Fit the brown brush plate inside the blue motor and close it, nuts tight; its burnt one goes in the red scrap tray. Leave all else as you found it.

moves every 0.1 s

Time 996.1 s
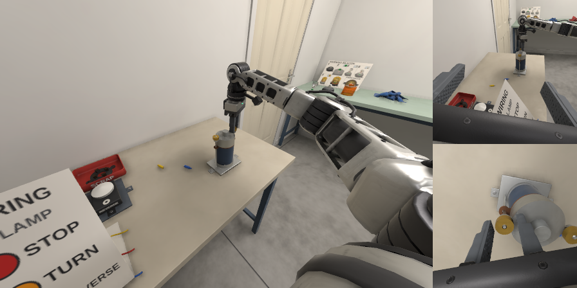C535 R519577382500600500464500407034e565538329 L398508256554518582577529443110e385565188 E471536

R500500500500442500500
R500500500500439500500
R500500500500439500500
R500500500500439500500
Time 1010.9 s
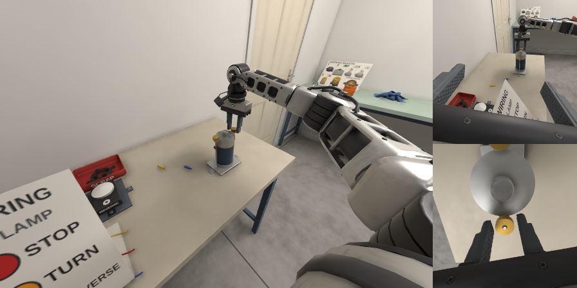C535 R519578382500600500416500554035e567535329 L398509256554518582577529443110e385565188 E471536

R500500500500440500500
R500500500500440500500
R500500500500440500500
R500499500500444500500
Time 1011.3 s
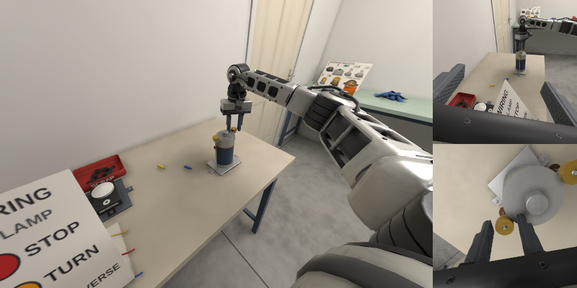C535 R519578382500600500405500469035e567535329 L398509256554518582577529443110e385565188 E471536

R500499500500465500500
R500500500500487500500
hold
hold
R500500500500500500465
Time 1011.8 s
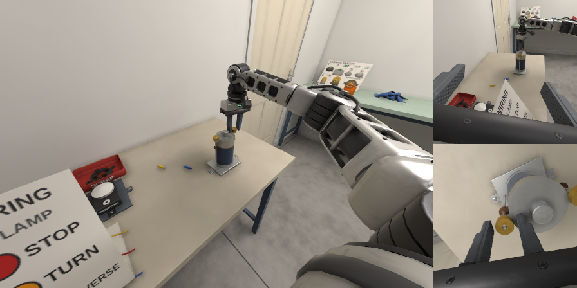C535 R519578382500600500413500450035e567535329 L398509256554518582577529443110e385565188 E471536

hold
hold
hold
R500500500500504500500
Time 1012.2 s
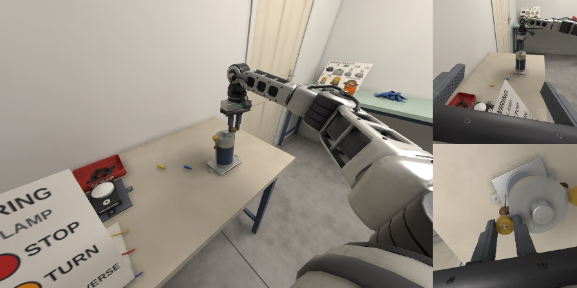C535 R519578382500600500414500450023e567535329 L398509256554518582577529443110e385565188 E471536

R500500500500524500500
R500500500500545500500
R500500500500556500500
R500500500500558500500
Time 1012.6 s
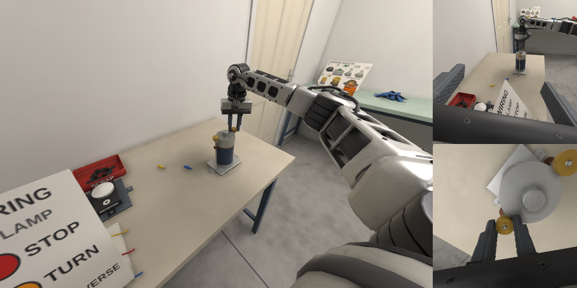C535 R519578382500600500400500502023e567535329 L398509256554518582577529443110e385565188 E471536

R500500500500559500500
R499500500500559500500
R499500500499558500500
R500500500499558500500e499497501
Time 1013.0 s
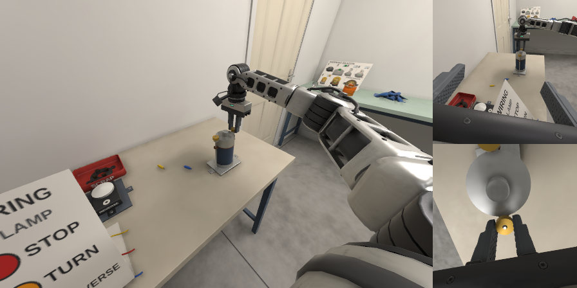C535 R519578382500600500437500578023e566536329 L398509256554518582577529443110e385565188 E471536

R500500500500558500500
R500500500500559500500
R500500500500559500500
R500500500500558500500
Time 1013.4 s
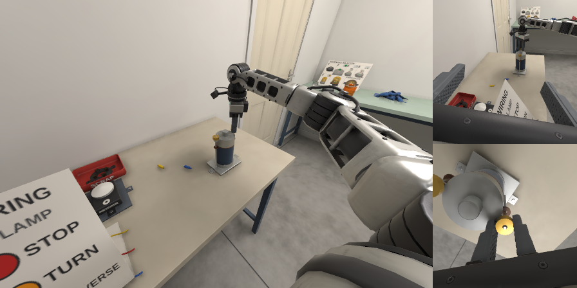C535 R519578382500600500518500598023e566535329 L398508256554518582577529443110e385565188 E471536

R500500500500558500500
R500500500500558500500
R500500500499558500500
R500500500499559500500
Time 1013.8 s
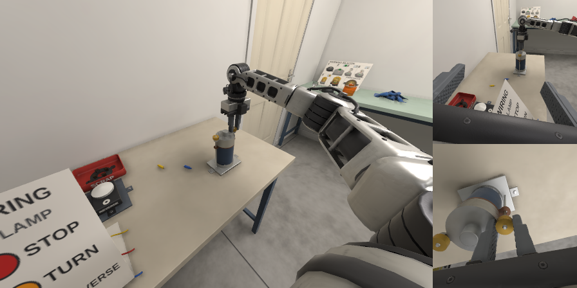C535 R519578382500600500586500551023e566536329 L398508256554518582577529443110e385565188 E471536

R500500500500559500500
R500500500500558500500
R500500500500558500500
R500500500500557500500
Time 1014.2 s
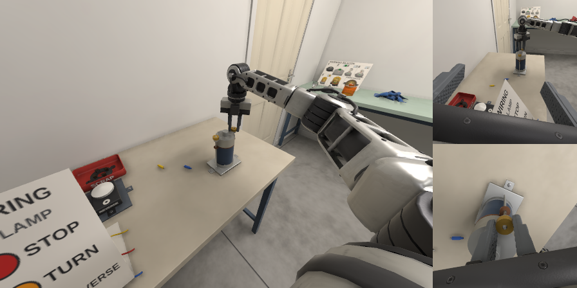C535 R519578382500600500595500468023e566537329 L398508256554518582577529443110e385565188 E471536

R500500500500551500500
R500500500500545500500
R500500500500542500500
R500500500500541500500
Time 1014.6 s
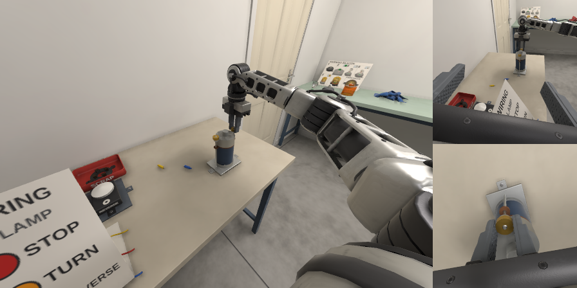C535 R519578382500600500552500415023e566537329 L398508256554518582577529443110e385565188 E471536

R500500500500541500500
R500500500500538500500
R500500500500524500500
R500500500500510500500
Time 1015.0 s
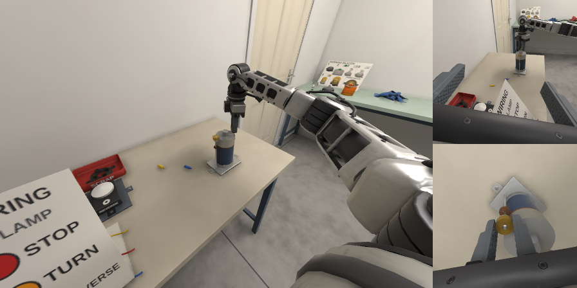C535 R519578382500600500506500400023e566538329 L398508256554518582577529443110e385565188 E471536

hold
hold
R500500500500501500514
hold
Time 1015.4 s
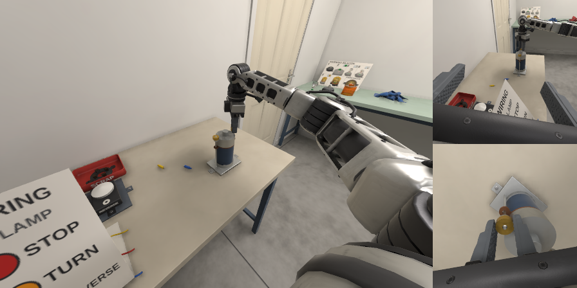C535 R519578382500600500504500400037e566538329 L398508256554518582577529443110e385565188 E471536

hold
hold
R500499500500498500500
R500497500500489500500
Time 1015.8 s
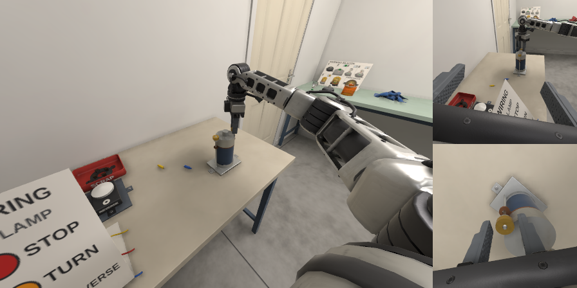C535 R519578382500600500507500400037e566538329 L398508256554518582577529443110e385565188 E471536

R500494500500477500500
R500491500500464500500
R499490499500454500500
R497490498500449500500
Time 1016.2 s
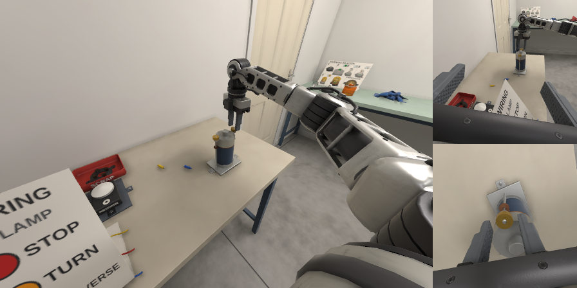C535 R519574382500600500559500419037e565536329 L398508256554518582577529443110e385565188 E471536

R496490497500447500500
R495491495500447500500
R493493494500447500500
R492495493500448500500
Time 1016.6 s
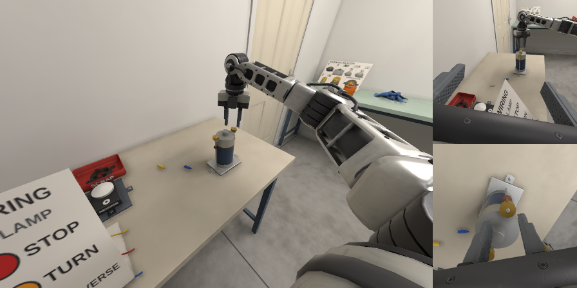C535 R516571380500600500599500484037e564534330 L398508256554518582577529443110e385565188 E471536

R491496493500448500500
R491497493500447500500
R491498492500447500500
R491499492500447500500
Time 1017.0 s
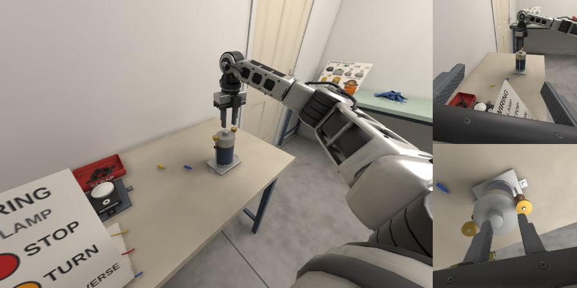C535 R512570376501600500581500558037e564533330 L398508256554518582577529443110e385565188 E471536

R491499492500447500500
R490500492500447501500
R490500492500448501500
R491500492500448500500
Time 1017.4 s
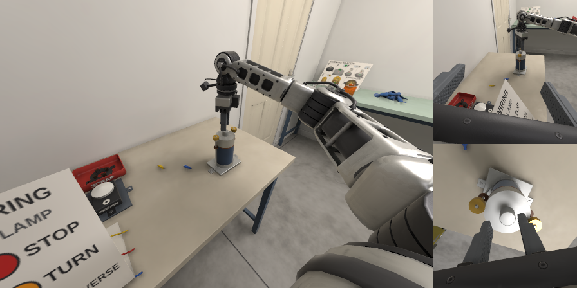C535 R508569373500600500517500599037e563533330 L398508256554518582577529443110e385565188 E471536

R491500492500447500500
R491501492500447500500
R491502492500448500500
R491503492500448500500
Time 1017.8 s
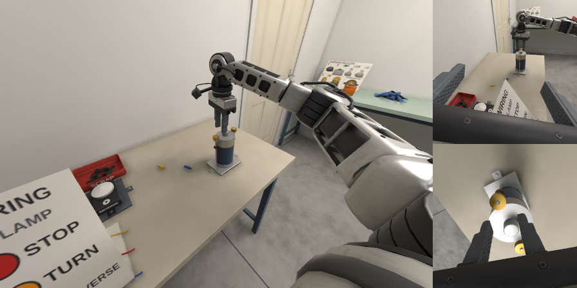C535 R504570370500600500443500582037e562533330 L398508256554518582577529443110e385565188 E471536

R491504493500447500500
R491505493500447500500
R492506493500447500500
R494508495500447500500
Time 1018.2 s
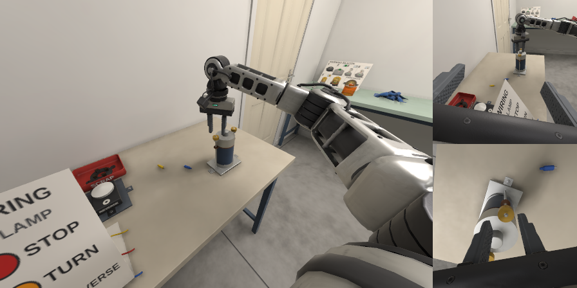C535 R501572367500600500402500518037e561534330 L398508256554518582577529443110e385565188 E471536

R496510496500448499500
R498511498500449499500
R499511499500451500500
R500509500499461500500
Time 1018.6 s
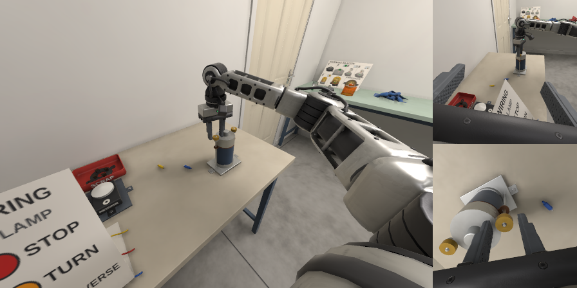C535 R500577366500600500415500448037e561536330 L398508256554518582577529443110e385565188 E471536

R500506500500473500500
R500503500500486500500
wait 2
R500500500500500500500
hold
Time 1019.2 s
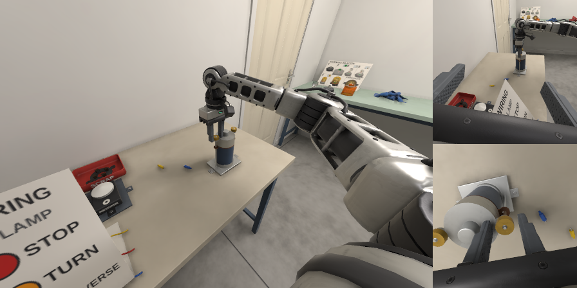C535 R500578366500600500426500433037e561536330 L398508256554518582577529443110e385565188 E471536

R500500500500500500463
hold
hold
hold
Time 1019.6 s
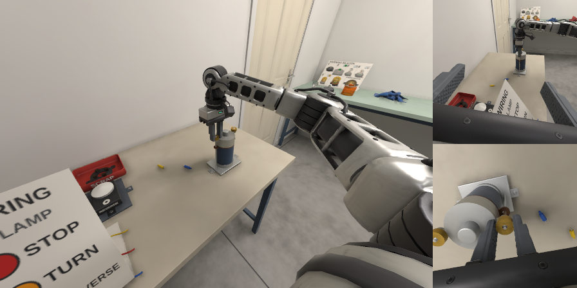C535 R500578366500600500426500433024e561536330 L398508256554518582577529443110e385565188 E471536

R500500500500504500500
R500500500500523500500e501496500
R499500500500544500500
R499500500500555500500
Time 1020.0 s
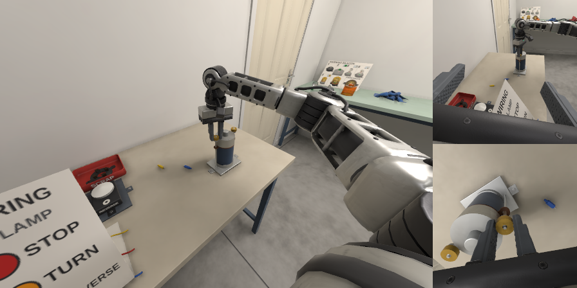C535 R500578366500600500404500471024e561535330 L398508256554518582577529443110e385565188 E471536

R499500500500557500500
R499500500500557500500
R499500500500557500500
R499500500500557500500
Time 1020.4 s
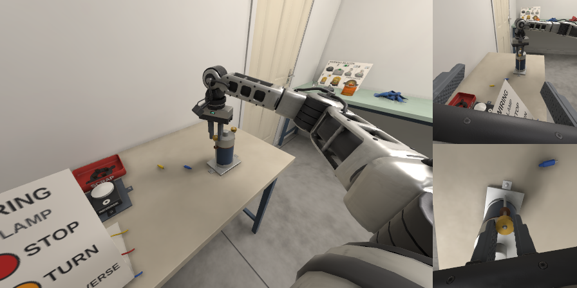C535 R500578366500600500414500552024e561536330 L398508256554518582577529443110e385565188 E471536

R499500500500557500500
R499500500500557500500
R499500500500557500500
R499500500500557500500
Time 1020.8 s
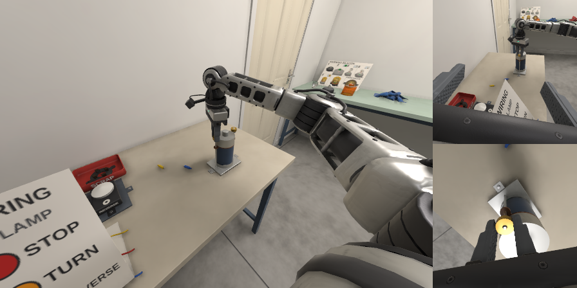C535 R500578366500600500481500598024e561537330 L398508256554518582577529443110e385565188 E471536

R499500500500557500500
R499500500500557500500
R499500500500557500500
R499500500500557500500
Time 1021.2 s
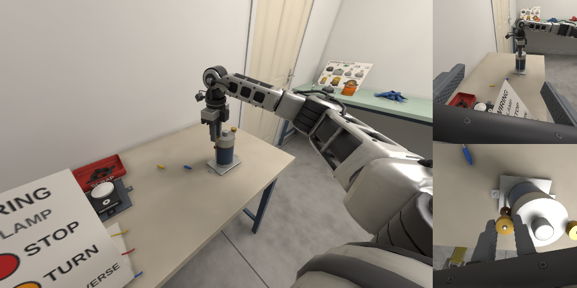C535 R500578366500600500560500580024e561538330 L398508256554518582577529443110e385565188 E471536

R500500500500557500500
R500500500500557500500
R500500500500558500500
R500500500500558500500
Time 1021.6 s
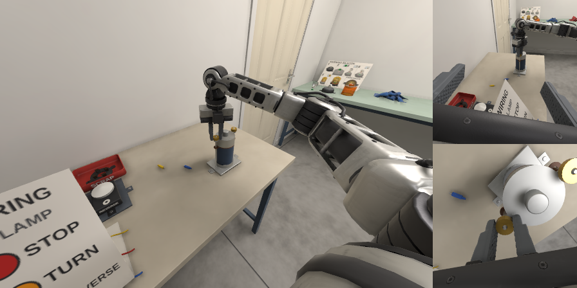C535 R500578366500600500600500508023e561539330 L398508256554518582577529443110e385565188 E471536

R500500500500556500500
R500500500500551500500
R500500500500545500500
R500500500500542500500
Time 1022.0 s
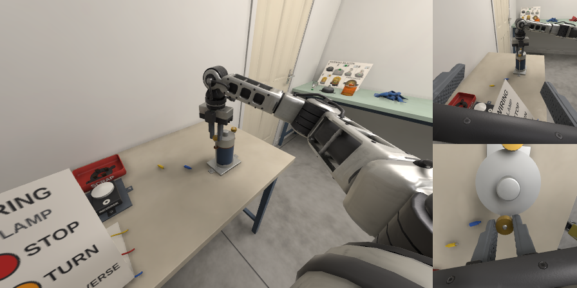C535 R500578366500600500581500441023e561540330 L398508256554518582577529443110e385565188 E471536

R500500500500542500500
R500500500500542500500
R500500500500539500500
R500500500500526500500
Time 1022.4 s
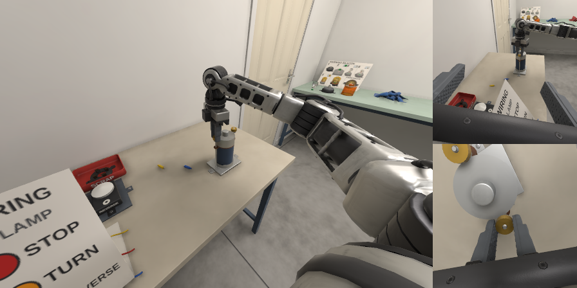C535 R500578366500600500539500408024e560540330 L398509256554518582577529443110e385565188 E471536

hold
hold
hold
R501500500500501500514
hold
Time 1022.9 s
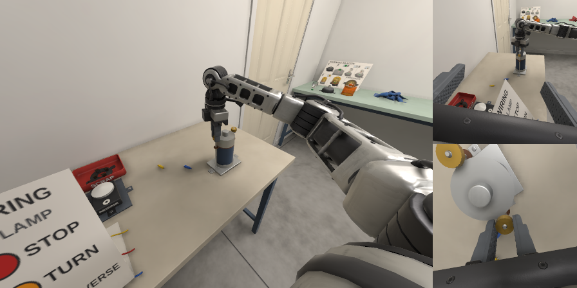C535 R500578366500600500535500406032e560540330 L398509256554518582577529443110e385565188 E471536

R500500500
hold
R500494500
R500483500e499488501
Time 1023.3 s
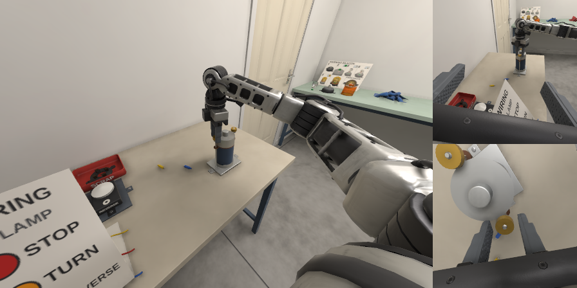C535 R500577366500600500534500406038e560540330 L398509256554518582577529443110e385565188 E471536

R507476506502495499540e502480501
R520475517505486496540e509475499 Le500500500
R532479527508477494538e516479496
R538484533510471493500e519486495
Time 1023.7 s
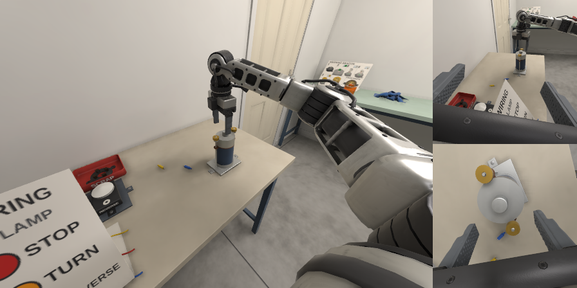C535 R508568372504600508551504414080e564531330 L398509256554518582577529443110e385565188 E471536

R541487536511469492500
R542487537512468492500
R541487536512468492500
R540487536512468492500
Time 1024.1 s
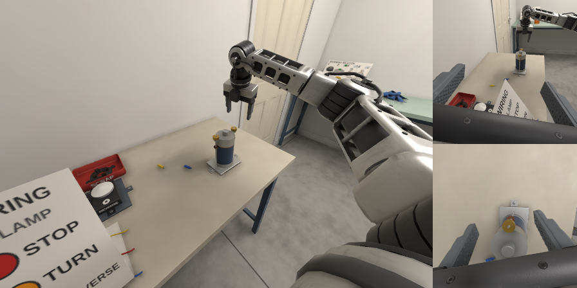C536 R524563388507596527585508448080e573529327 L398509255554518582577529443110e385566187 E471536

R539488536511468492500
R538488535511469492500
R533489530510473493500
R525491523508479494500
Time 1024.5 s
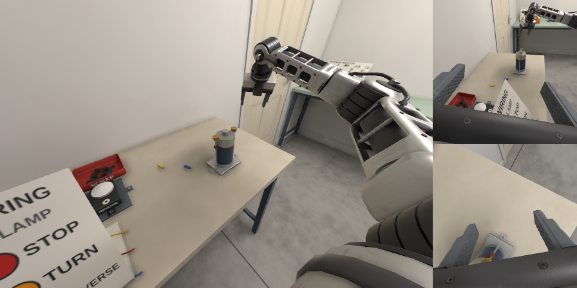C536 R540558402502590544599503490080e581529323 L398509255554518582577529443110e385566187 E471536

R515494514505487496500
hold
R501500501501499500500
hold
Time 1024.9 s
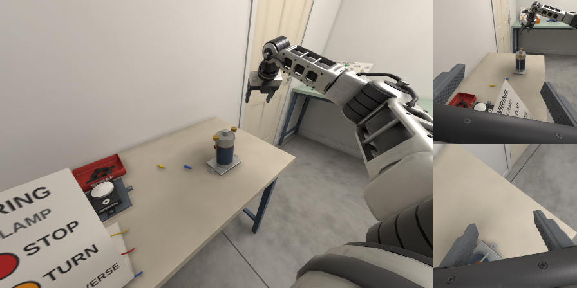C536 R544556406499588548600500502080e583529322 L398509255554518582577529443110e385566187 E471536

hold
hold
hold
hold
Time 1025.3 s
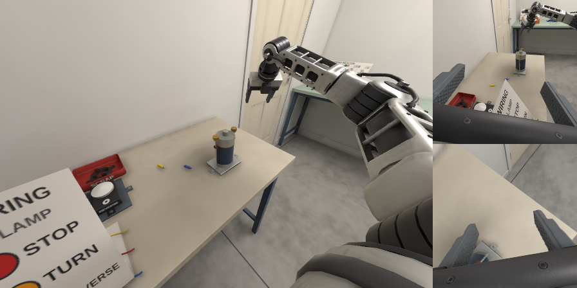C536 R544556406499588548600500502080e583529322 L398509255554518582577529443110e385566187 E471536

hold
hold
hold
hold
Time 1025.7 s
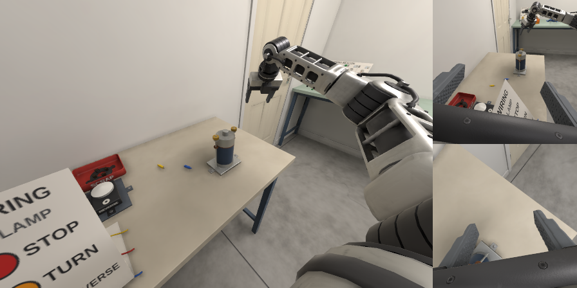C536 R544556406499588548600500502080e583529322 L398509255554518582577529443110e385566187 E471536

done
